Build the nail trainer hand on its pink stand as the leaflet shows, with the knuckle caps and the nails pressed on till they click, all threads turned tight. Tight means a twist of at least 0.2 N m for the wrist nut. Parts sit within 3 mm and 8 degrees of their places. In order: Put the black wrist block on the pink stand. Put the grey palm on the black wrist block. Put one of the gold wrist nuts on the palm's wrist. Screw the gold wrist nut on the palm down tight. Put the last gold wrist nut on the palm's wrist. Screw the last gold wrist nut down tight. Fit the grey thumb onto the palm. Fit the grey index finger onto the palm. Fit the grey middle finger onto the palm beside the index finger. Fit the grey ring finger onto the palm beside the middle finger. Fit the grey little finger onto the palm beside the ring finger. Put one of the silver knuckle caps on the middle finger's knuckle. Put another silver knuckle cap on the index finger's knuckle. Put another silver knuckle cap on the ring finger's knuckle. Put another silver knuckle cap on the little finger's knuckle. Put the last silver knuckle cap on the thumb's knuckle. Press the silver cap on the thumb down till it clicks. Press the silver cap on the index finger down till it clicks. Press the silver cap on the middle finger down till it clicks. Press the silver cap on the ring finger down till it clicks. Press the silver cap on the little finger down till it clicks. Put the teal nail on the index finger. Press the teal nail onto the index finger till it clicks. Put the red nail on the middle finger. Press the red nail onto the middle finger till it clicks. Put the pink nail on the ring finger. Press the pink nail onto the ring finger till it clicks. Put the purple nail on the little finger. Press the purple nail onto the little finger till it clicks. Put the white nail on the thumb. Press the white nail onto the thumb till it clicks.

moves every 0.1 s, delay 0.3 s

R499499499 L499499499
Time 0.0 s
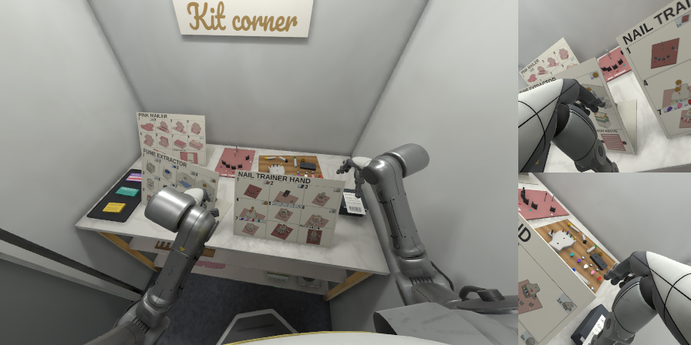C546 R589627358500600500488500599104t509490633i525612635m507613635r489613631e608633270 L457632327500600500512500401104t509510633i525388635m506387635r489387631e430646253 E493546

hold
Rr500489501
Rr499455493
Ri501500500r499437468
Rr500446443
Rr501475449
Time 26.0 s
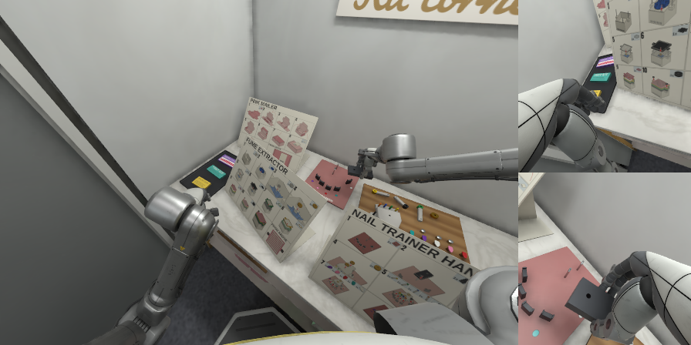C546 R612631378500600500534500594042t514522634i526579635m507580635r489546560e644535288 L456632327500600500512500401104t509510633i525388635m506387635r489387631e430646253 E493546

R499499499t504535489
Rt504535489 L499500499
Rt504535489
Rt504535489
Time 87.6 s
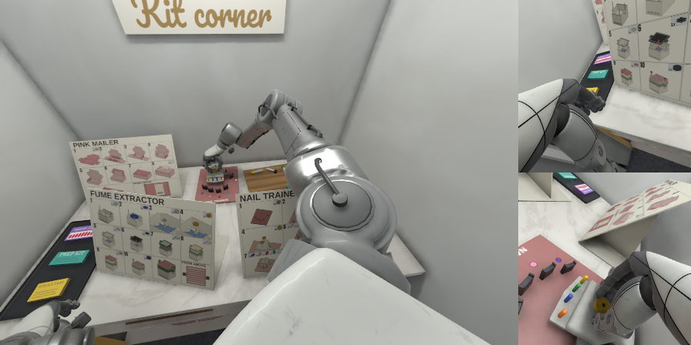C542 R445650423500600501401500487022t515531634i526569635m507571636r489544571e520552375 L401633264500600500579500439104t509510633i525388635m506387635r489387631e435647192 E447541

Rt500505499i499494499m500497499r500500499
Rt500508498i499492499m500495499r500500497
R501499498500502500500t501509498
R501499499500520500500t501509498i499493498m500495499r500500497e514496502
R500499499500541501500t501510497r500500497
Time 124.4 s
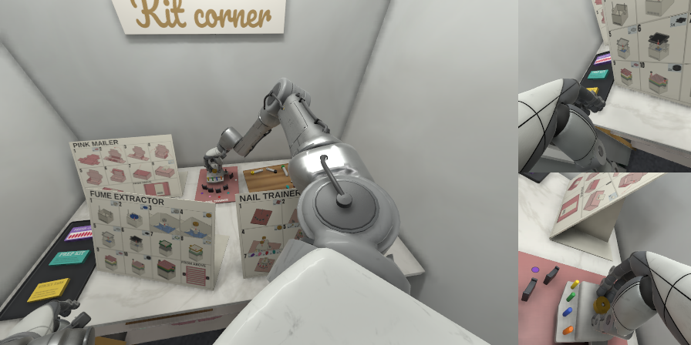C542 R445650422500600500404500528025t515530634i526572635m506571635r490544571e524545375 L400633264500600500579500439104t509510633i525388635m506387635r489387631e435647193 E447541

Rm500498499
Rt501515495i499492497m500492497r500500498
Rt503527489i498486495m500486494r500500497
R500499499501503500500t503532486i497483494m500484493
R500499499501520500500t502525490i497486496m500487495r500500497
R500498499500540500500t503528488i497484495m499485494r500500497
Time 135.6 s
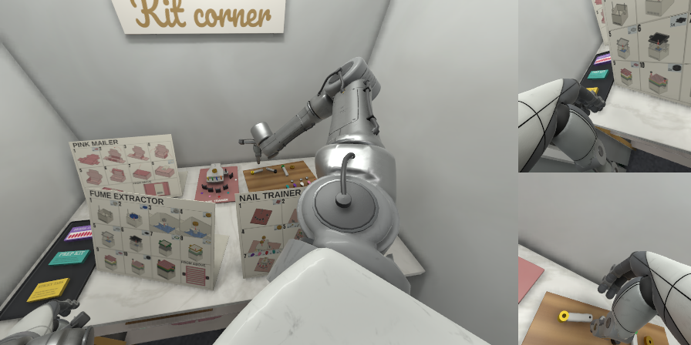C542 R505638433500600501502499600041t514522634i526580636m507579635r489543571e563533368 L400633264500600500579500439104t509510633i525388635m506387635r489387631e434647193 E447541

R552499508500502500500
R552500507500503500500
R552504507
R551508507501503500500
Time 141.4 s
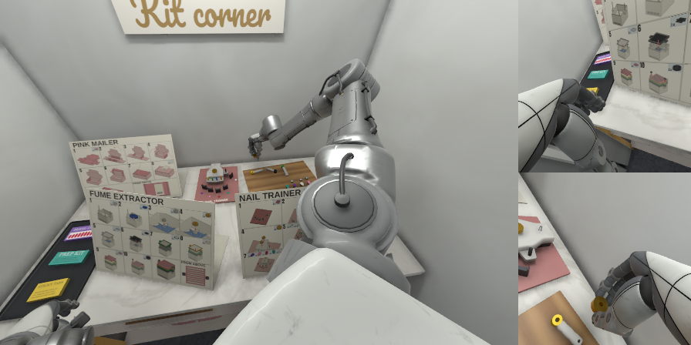C542 R496638440501600500438501579018t516532634i526568636m506565635r489547560e561534369 L400633264500600500579500439104t509510633i525388635m506387635r489387631e434647193 E447541

R464498498501488499500t500515496e463502506
R466498497501488499500t499515496e478514505
R467499495500487499500t499515496e488525505
R461500497501485500500t499515496
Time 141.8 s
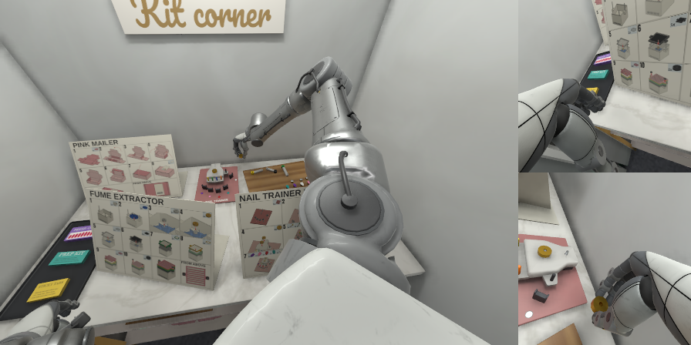C542 R478638440499600499422500563018t516533635i526568636m506565634r489547560e545533373 L400633264500600500579500439104t509510633i525388635m506387635r489387631e435647192 E447541

R454502497501483500500t499510497i498492498m501498500
R453505496500483500500t499512496i498491497
R458508496500484500500t499513496i498490497m500497499
R471511496501488500500t499515496m500495498
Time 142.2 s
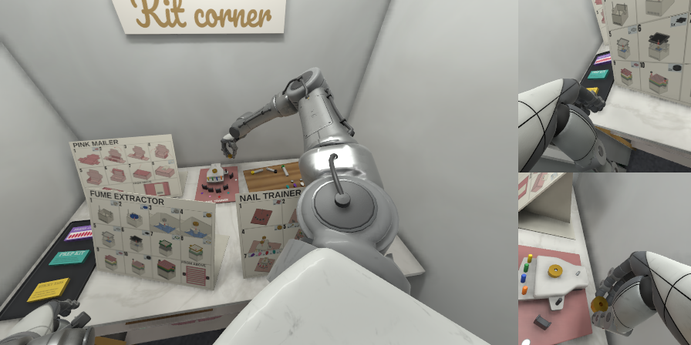C542 R463638439500600500411500546018t516533635i526568636m506565634r489547560e538542375 L400633264500600500579500439104t509510633i525388635m506387635r489387631e435647193 E447541

R484512497501492501500t499515496
R495506498501496501500t499514496i498489497m500497499
Rt498514496
Rt498512497i498490497m500498499
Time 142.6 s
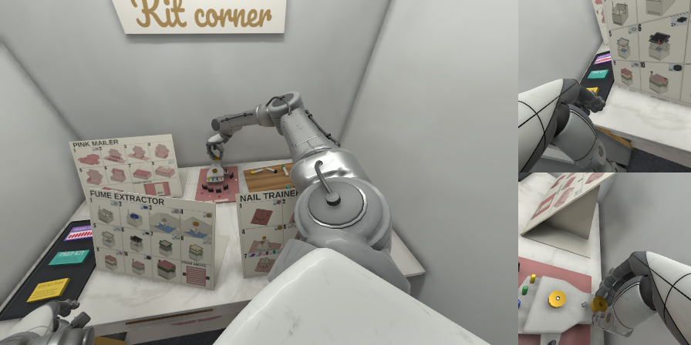C542 R446642438501600500403501526017t516533634i526568636m507565635r489547560e526555375 L401633264500600500579500439104t509510633i525388635m506387635r489387631e435647192 E447541

R500498498500500500500t498510498i499491497m500499500
Rt498510498
Rt498510497
Rt498511497
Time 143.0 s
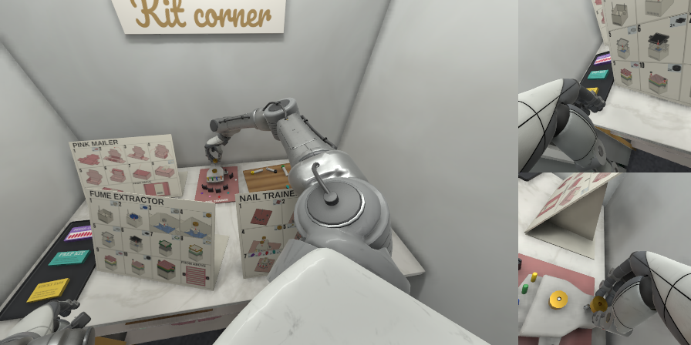C542 R444644438500600500402500522017t516533634i526568636m507565635r489547560e523558375 L400633264500600500579500439104t509510633i525388635m506387635r489387631e435647192 E447541

Rt497511497
Rt497510497
R500498497t497510497
Rt497510497
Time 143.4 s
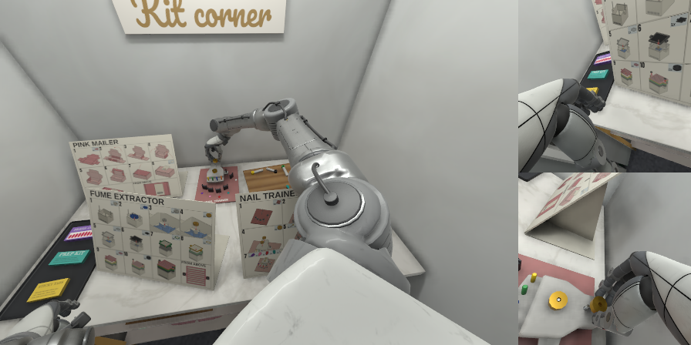C542 R444644438500600500402500522018t516533635i526568636m507565635r489547560e523559375 L401633264500600500579500439104t509510633i525388635m506387635r489387631e435647192 E447541

Rt497511497
Rt497511497
Rt497510497
R500499497t497510497
R498501493t497510497
R498503492t497510497
R499504495t497510497
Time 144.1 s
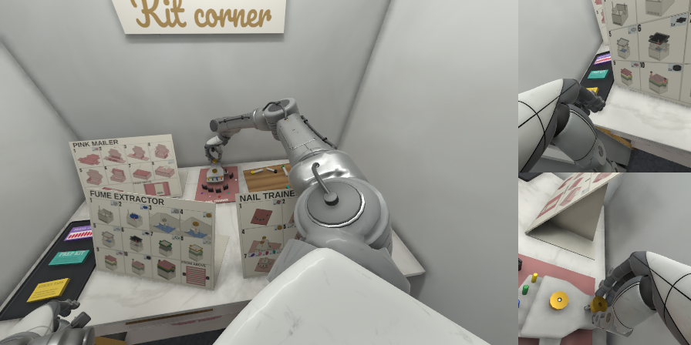C542 R444644438500600500402500522018t516532634i526568636m507565635r489547560e523559375 L400633264500600500579500439104t509510633i525388635m506387635r489387631e435647192 E447541

R500505497t497510497
R500504498t497510497
R500504498t497510497
R500504498t497510497
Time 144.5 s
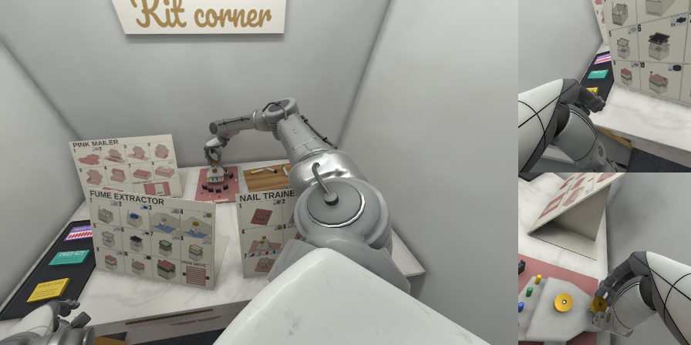C542 R443646436500600500402500522018t516532634i526568636m507565635r489547560e524559375 L400633264500600500579500439104t509510633i525388635m506387635r489387631e435647193 E447541

R500503498t497510497
Rt497510498
R501499498t497511497
Rt497511497
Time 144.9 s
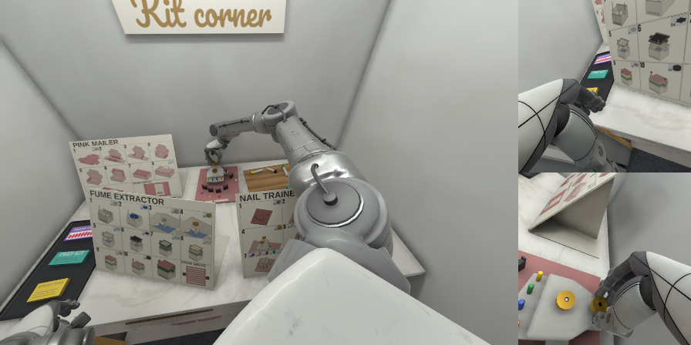C542 R443649436500600500402500522018t516532634i526568636m507565635r489547560e523561375 L400633264500600500579500439104t509510633i525388635m506387635r489387631e435647192 E447541

Rt497511497
R500498499500506499500t497511497e495493499
R500498499500516499500t497511497
R501499499501523500500t497511497
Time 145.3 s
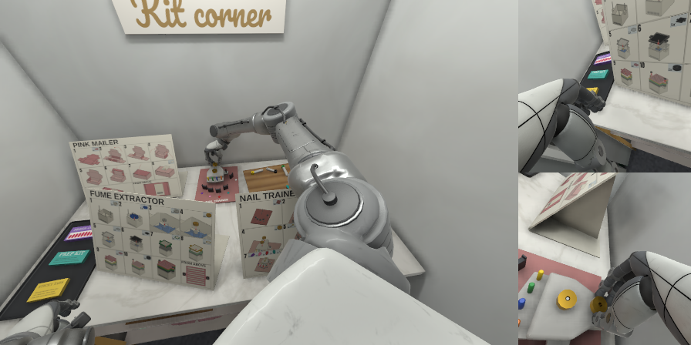C542 R443649436500600500402500522018t516532634i526568635m507564635r489547560e523561375 L400633264500600500579500439104t509510633i525388635m506387635r489387631e435647193 E447541

R501499499501522500500t497511497
R501498499501517500500t497512497i498491497m500499499e480476498
R501498501501514500500t497513497m500498499e486485498
R501499498500512500500t497515496e495495499
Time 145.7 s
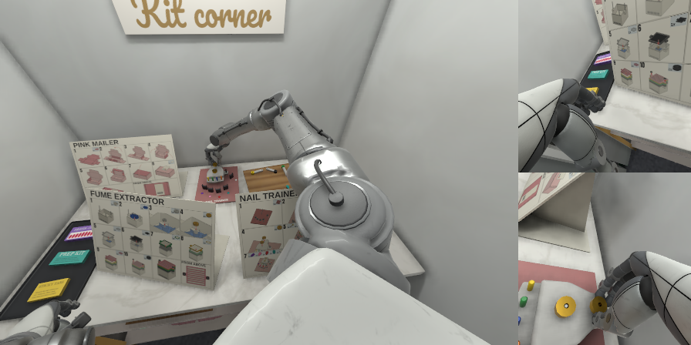C542 R443649437500600500410500544017t515532634i526567635m507564635r489547560e521554375 L400633264500600500579500439104t509510633i525388635m506387635r489387631e435647193 E447541

R501500495499511500500t499516496m500497499
R502500496500511501500t499516496
R502499497500513501500t499515496
R501499498500521500500t498514496i498490497
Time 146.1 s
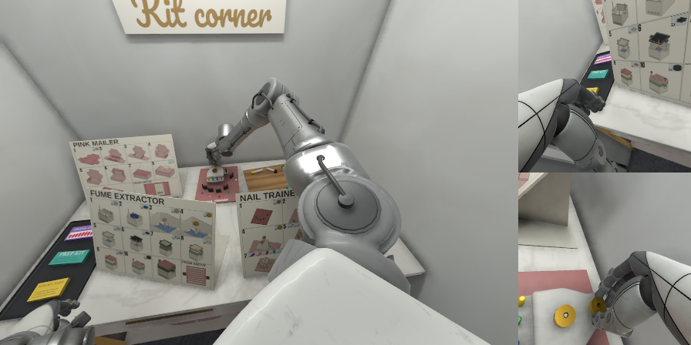C542 R444649437501600500420501560017t515532635i526567635m507563634r489547560e517545375 L401633264500600500579500439104t509510633i525388635m506387635r489387631e435647193 E447541

R501499498500531500500t498514496
R501499498501537501500t498514496
R501499498501539501500t498514496
R501499498501539500500t498514496
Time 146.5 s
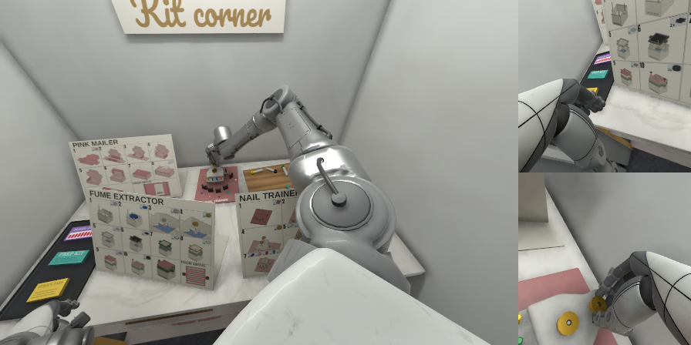C542 R444649436501600499438501579016t516533634i526568635m507562634r489547560e523551375 L400633264500600500579500439104t509510633i525388635m506387635r489387631e435647193 E447541

R501499498500539499500t498515496e468508496
R500499498500539499500t498515496
R500499497500539499500t498515495
R500499497500539499500t498516495
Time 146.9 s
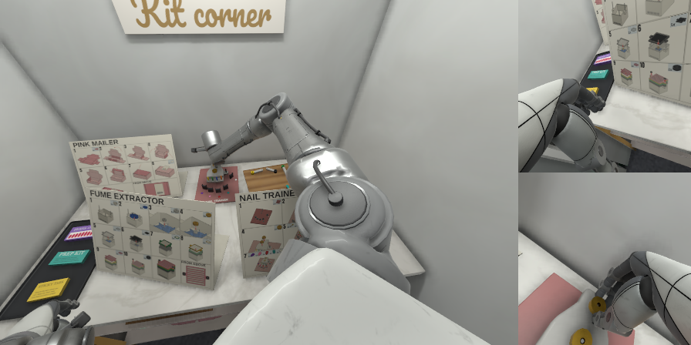C542 R444649436499600500489500599016t516532635i526567635m507561634r489547560e520555375 L400633264500600500579500439104t509510633i525388635m506387635r489387631e435647193 E447541

R500499498500538499500t498516495e457515486
R500499498500538499500t498516495
R500499498500537499500t498516496
R501499498500525499500t498516496
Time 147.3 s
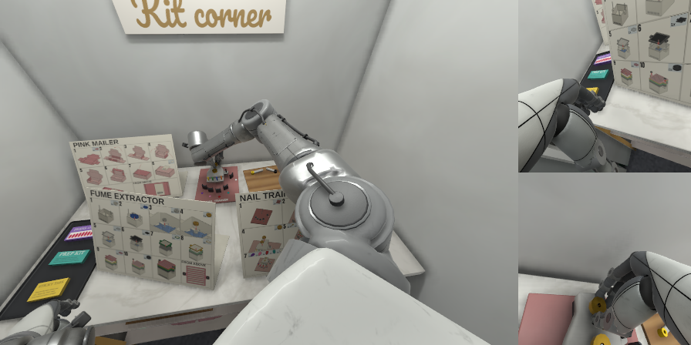C542 R445649436499600500544500590016t515532635i526566635m506561633r489547560e507559373 L401633264500600500579500439104t509510633i525388635m506387635r489387631e435647193 E447541

R501499499500511499500t498516496
Rt498516495
R501499499500500499500t498516495
R501499499t498513497i499494498
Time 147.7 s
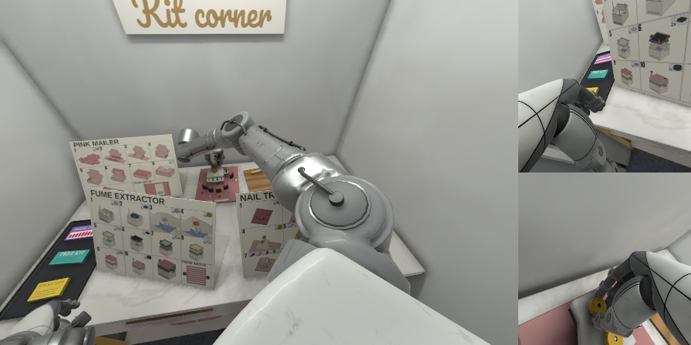C542 R445649435499600500577500564016t515531635i526566635m506561633r489547560e493566367 L401633264500600500579500439104t509510633i525388635m506387635r489387631e435647193 E447541

Rt499505499i499497499
Rt500499500i499500500m500501500
Ri500501500
Rt500499500m500502500
Ri501501500
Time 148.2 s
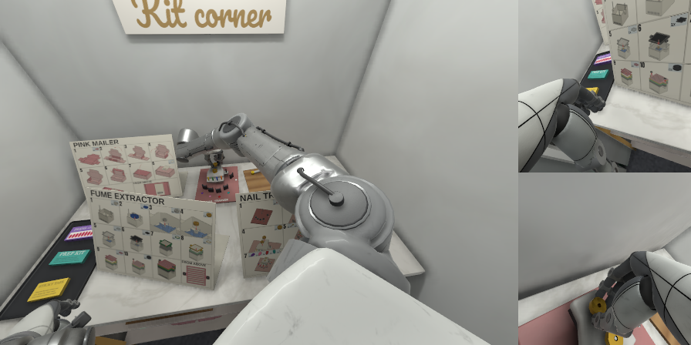C542 R445649435500600500577499564017t515531635i526566635m506561633r489547560e491567366 L401633264500600500579500439104t509510633i525388635m506387635r489387631e435647193 E447541

Rt500499500i500503500m500503500
Rt499496499i500506500m500510501r500499503
Rm500510501r500498506
Rt500498499m500508501r500497507
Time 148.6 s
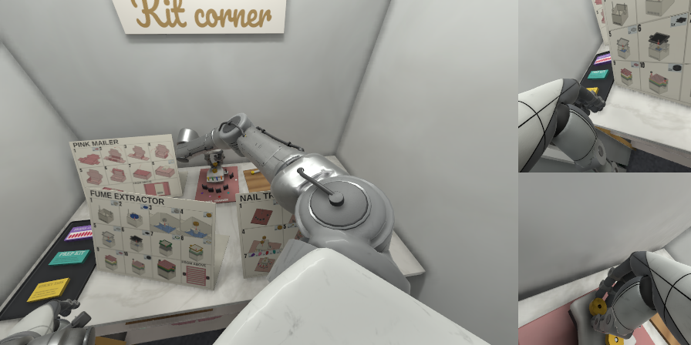C542 R445649435500600500577499564021t515528635i526568635m506563633r489547560e491567366 L401633264500600500579500439104t509510633i525388635m506387635r489387631e435647193 E447541

Rt500502500i500502500m500503501r500498507
R499498498r500499505
R496498499500498500500
R496498500500482500500
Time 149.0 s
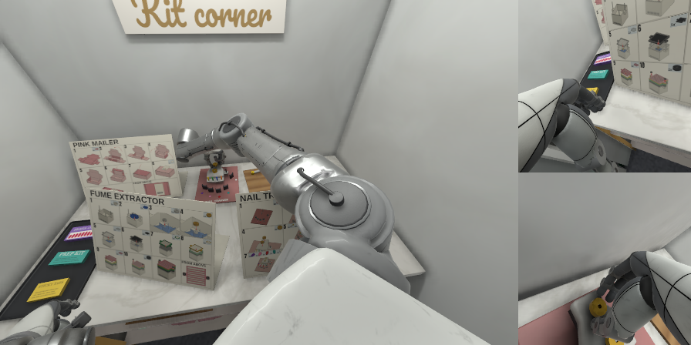C542 R445649435500600500577500564032t514525634i526573635m506573635r489544567e491567365 L401633264500600500579500439104t509510633i525388635m506387635r489387631e435647193 E447541

R499498499500464500500r500500501e537480519
R503498498500453501500
R503498496499450501500
R502499497499449501500e546484512
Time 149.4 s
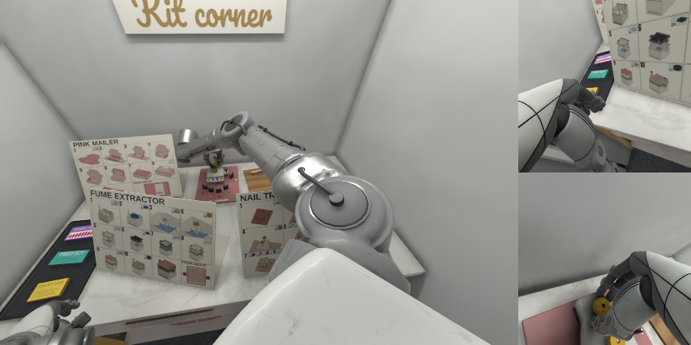C542 R444649436501600500565499576031t515527634i526574635m506574635r489544571e493566366 L401633264500600500579500439104t509510633i525388635m506387635r489387631e436647193 E447541

R501499497499448501500
R500499497499448501500
R502499498499449501500e528493503
R502498499500459502500
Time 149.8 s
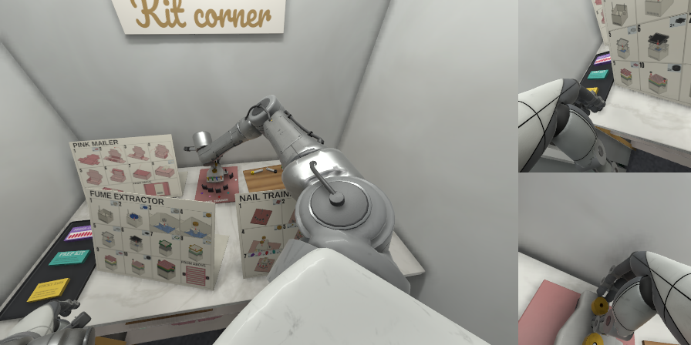C542 R443649435501600500499500600031t515527634i526574635m506574635r489544571e512557374 L400633264500600500579500439104t509510633i525388635m506387635r489387631e435647193 E447541

R502497499500472502500
R501499497499480501500
R500499498499482501500e489490499 Le499501501
R500499498500483501500
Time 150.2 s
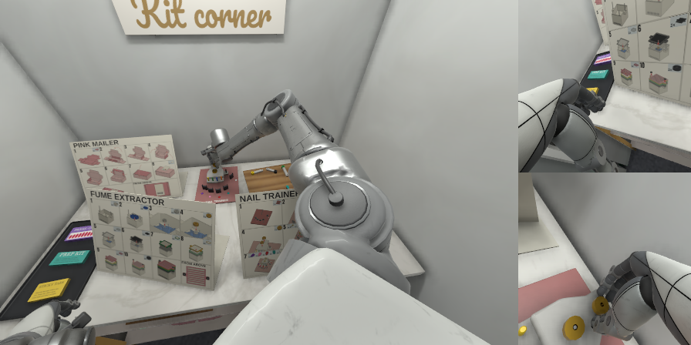C542 R443650435501600500439500579031t515527634i526574635m506574635r489544571e524554376 L400633264500600500579500439104t509510633i525388635m506387635r489387631e435647192 E447541

R501497499501483501500e474483497
R501497499501485500500e488497499
R500497499501486500500
R502500495499486499500
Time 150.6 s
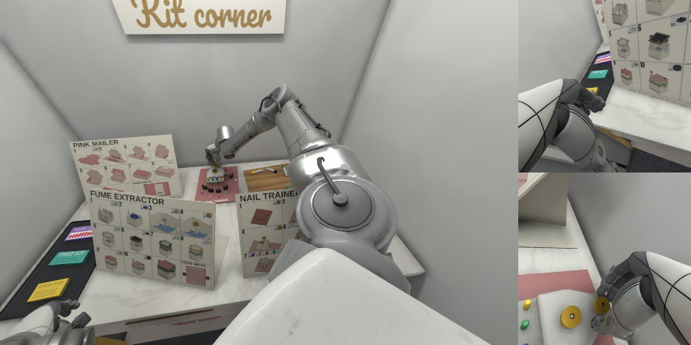C542 R444650435500600500420500561031t515527634i526574635m506574635r489544571e522549375 L400633264500600500579500439104t509510633i525388635m506387635r489387631e435647192 E447541

R502498497499486499500
R501498498500486499500
R500498498500486500500
R500498497500486500500
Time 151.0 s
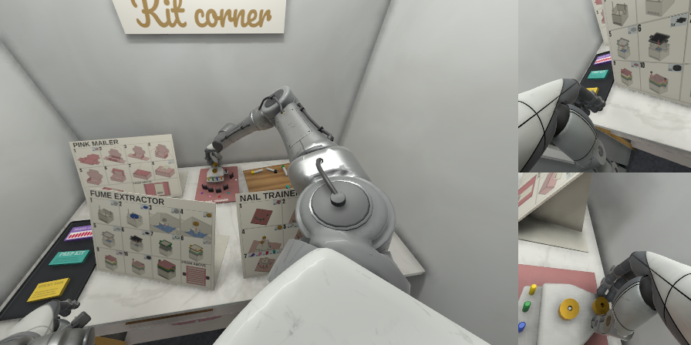C542 R444649435500600500410500543031t515527634i526574635m506574635r489544571e522551375 L401633264500600500579500439104t509510633i525388635m506387635r489387631e435647193 E447541

R501499498500490500500
R501499498500495500500
hold
R500498498t500501500i500501500
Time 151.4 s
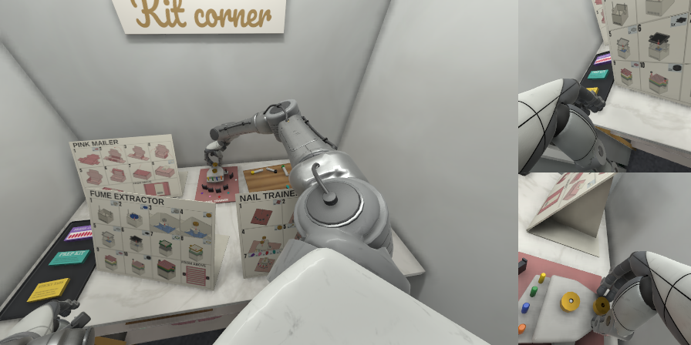C542 R444649435500600500403500524031t515527634i526574635m506574635r489544571e525560375 L400633264500600500579500439104t509510633i525388635m506387635r489387631e435647193 E447541

Rt501504500i500497500m500496500
Rt501505500i500496500m500495500
Rt501505500
Rt501504500i500496500m501500500
Rt501504500i500496500m500501500
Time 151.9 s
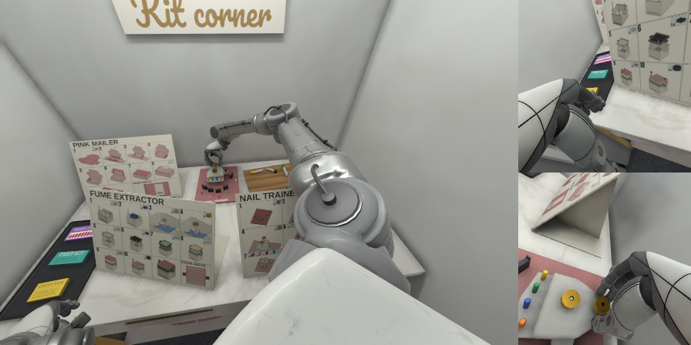C542 R444649435500600500402500522029t515528634i526574635m506573635r489544571e524561375 L400633264500600500579500439104t509510633i525388635m506387635r489387631e435647193 E447541

Rt500499500i500496500
Rt500501499i499500500m500498499
Rt501507498i499498499m500495498r500500499
Rt501512497i499495499m500493498r500500497
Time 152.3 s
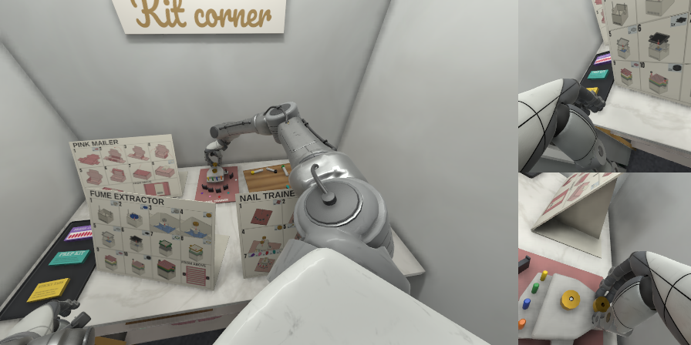C542 R444649435500600500402500522021t516533634i526569635m507571636r489544571e525561375 L400633264500600500579500439104t509510633i525388635m506387635r489387631e435647193 E447541

Rt501512497i499494498
R501498498500504500500t501511497r500500497
R500498498500510500500t501511497r500500497
R500498498501514499500t501511497r500500497
R500498499501516500500t500511497r500500497
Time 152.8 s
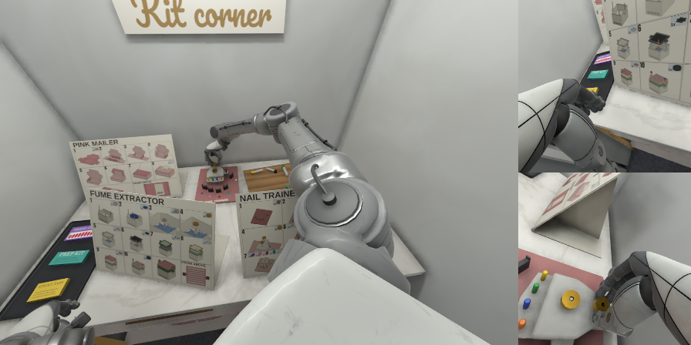C542 R444649435500600500402500522019t516534634i526568635m507570635r489544569e525561375 L400633264500600500579500439104t509510633i525388635m506387635r489387631e435647193 E447541

R500498499501516500500t500511497r500501497e488478500
R501498499501516500500t500511497r500501497
R501498499500516500500t500511497r500501497
R501498498499517500500t500512497
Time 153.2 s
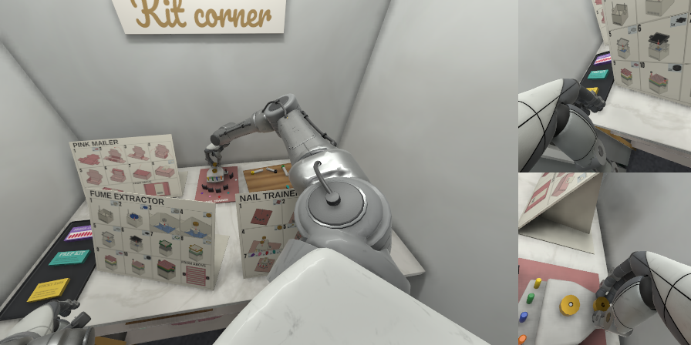C542 R443649435501600500408501539019t516534634i525568635m507570635r489544565e524555376 L400633264500600500579500439104t509510633i525388635m506387635r489387631e435647193 E447541

R501499497500518501500t501514496m500493498r500501498
R501499498501519501500t500514496
R501498499501520501500t500513496m499493497r500502499
R501498499500520501500t500513496i499494499
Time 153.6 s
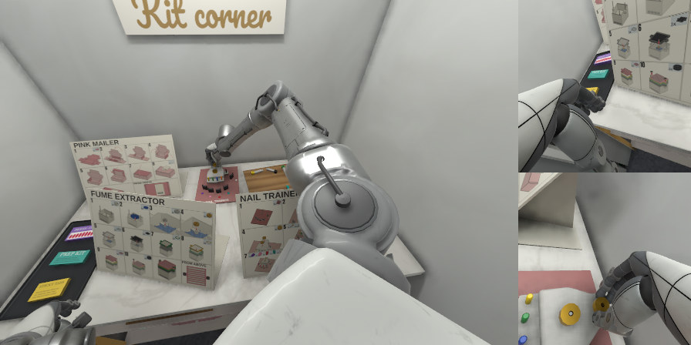C542 R444650435501600500419501559019t516534634i525568635m507570635r489545562e520548375 L401634264500600500579500439104t509510633i525388635m506387635r489387631e435647192 E447541

R500499499500528500500t500513496
R500499499500541500500t500512497e482509498
R500498499501549500500t500509498i500496499m500496499
R500498499501551499500t500511497m500495498
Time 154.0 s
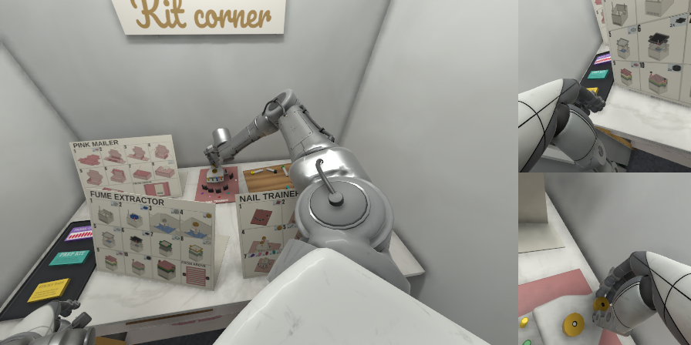C542 R443650435500600500439500579018t516534634i525568635m506570635r489547560e525554376 L400633264500600500579500439104t509510633i525388635m506387635r489387631e435647192 E447541

R501499499500552499500t500513496
R501499499500551499500t500515495i499496498m500495498e446516487
R500499499500550499500t500515495
R500498500500548498500t500515495m501497499
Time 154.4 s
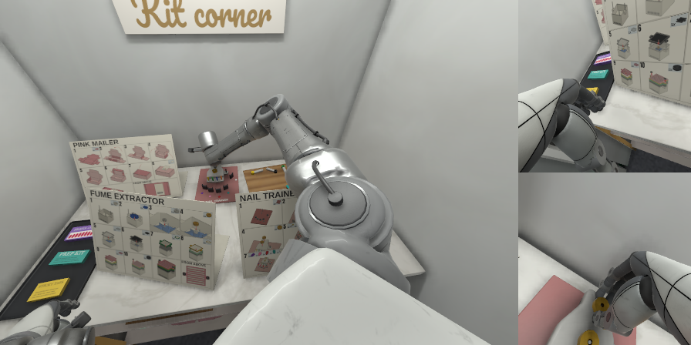C542 R443649435499600500499500600019t516533634i526568635m506569635r489547560e517557375 L400633264500600500579500439104t509510633i525388635m506387635r489387631e435647193 E447541

R501498499500537498500t500515495i499496499
R501498498500519499500t500516495
Rt500515496
Rt500515496
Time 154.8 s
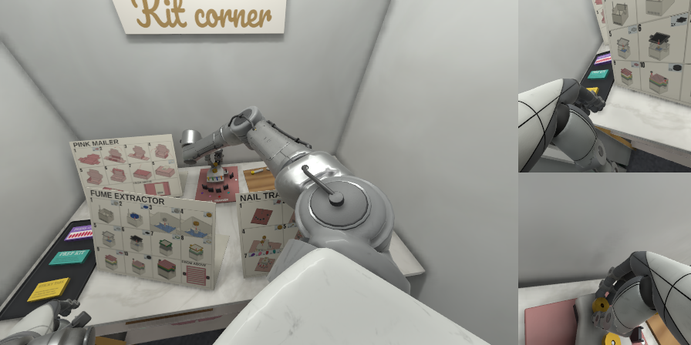C542 R443649436499600500566501575018t516533634i526567634m506567634r489547560e496565368 L401633264500600500579500439104t509510633i525388635m506387635r489387631e435647193 E447541

Rt500515496
Rt500508498i499498499m500498499
Rt500500499i500501500m499500500
Rt500499500m500501500
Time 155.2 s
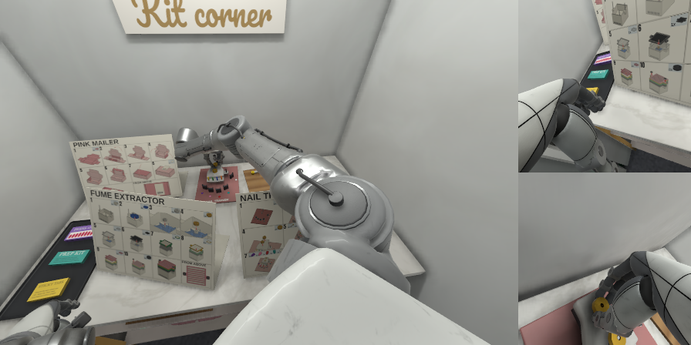C542 R443649435500600500577500563018t516533634i526567635m507568634r489547560e490568365 L401633264500600500579500439104t509510633i525388635m506387635r489387631e435647193 E447541

Ri500501500
Rt500501500i500501500m501502500
Rt500501500i500502500m500502500
Rt500498499i500503500m500503500
hold
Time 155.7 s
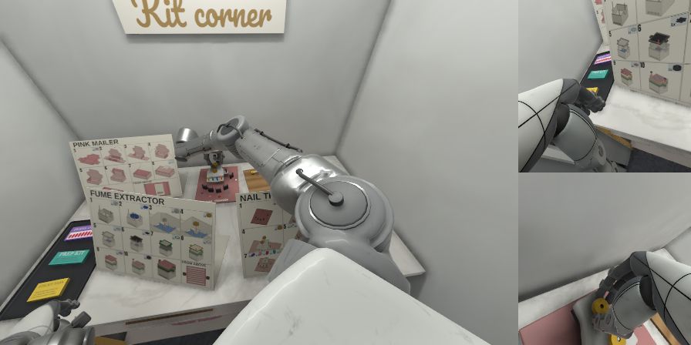C542 R443649436500600500577500563022t515530634i526568635m507569634r489547560e489568365 L401633264500600500579500439104t509510633i525388635m506387635r489387631e435647193 E447541

hold
Ri500501500m500501500r500499503
R501498498501490500500t500499501i500502501m500502501r500497506
R501499498501472500500r500497507
R502498498500458500500r500498507e545477521
R502498497499452500500
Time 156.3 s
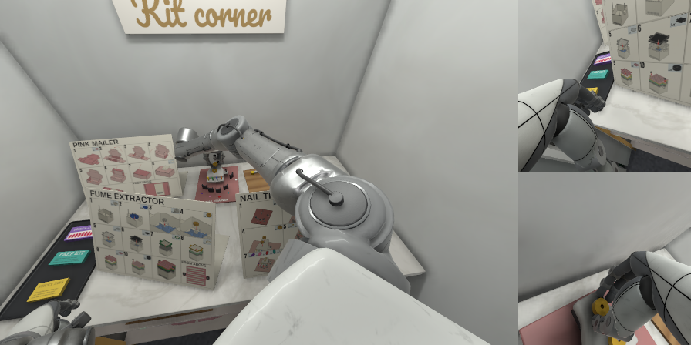C542 R443649436500600500577500563027t515528633i526572635m507572635r489547561e489568364 L401633264500600500579500439104t509510633i525388635m506387635r489387631e435647193 E447541

R501498497499449501500i500501500r500500503
R501499497499448501500r500500502e544488511
R501499498499448501500
R502499498499448501500
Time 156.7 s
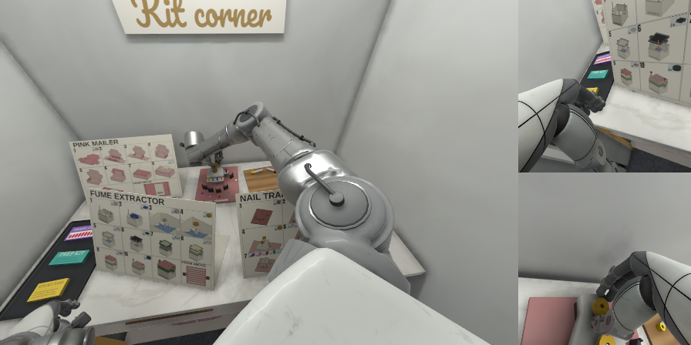C542 R443649435501600500535499594030t515527634i526573636m507574635r489543569e506560372 L401633264500600500579500439104t509510633i525388635m506387635r489387631e435647193 E447541

R502498498499454502500e521493503
R501497499500465502500
R500497499500475502500
R501499498499480501500
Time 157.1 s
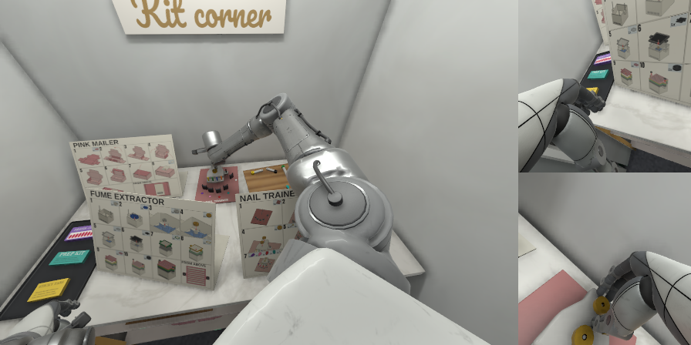C542 R443650435502600500462501593031t515527634i526574636m507574635r489543571e523556375 L401633264500600500579500439104t509510633i525388635m506387635r489387631e435647193 E447541

R501499499499481501500
R501497500500482500500
R501496500501484500500
R500497498501486500500
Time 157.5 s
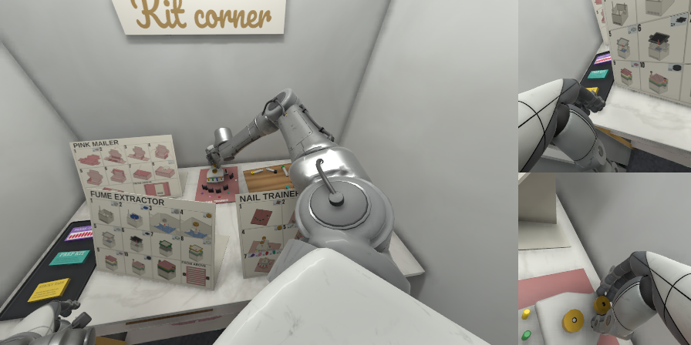C542 R443650435501600500428501569031t515527634i526574636m507574635r489543571e525552376 L400634264500600500579500439104t509510633i525388635m506387635r489387631e435647192 E447541

R500500495500486500500
R502499497500487499500
R502498498500487499500
R500498497500486500500
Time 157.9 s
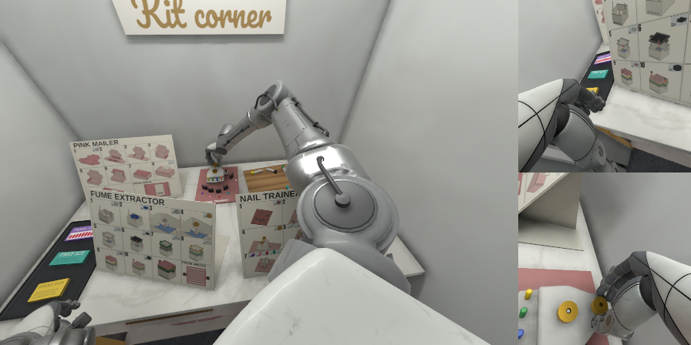C542 R444650436500600500413500550031t515527634i526574636m507574635r489543571e520549375 L401634264500600500579500439104t509510633i525388635m506387635r489387631e436647192 E447541

R500498497500486500500
R501498498500489500500
R501498498500494500500
hold
